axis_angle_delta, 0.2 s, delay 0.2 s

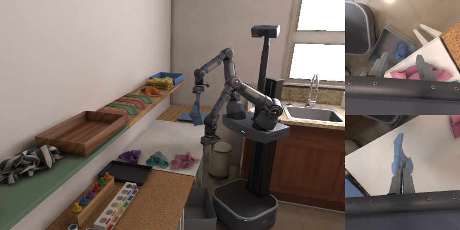R 337 -307 1104, 0 0 -100, 92 39 0, 3. L 536 99 872, 0 0 -100, 100 0 0, 55. Base. Camera 1540 1276 1670, -49 -81 -33, -86 52 1

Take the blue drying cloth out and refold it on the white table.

right position: -0.1 0.1 -0.1; rotation: 0.59 0.13 0.80 0.5; gripper: 0.6
left position: -0.1 0.0 0.1
base: 0.0 0.0 0.0
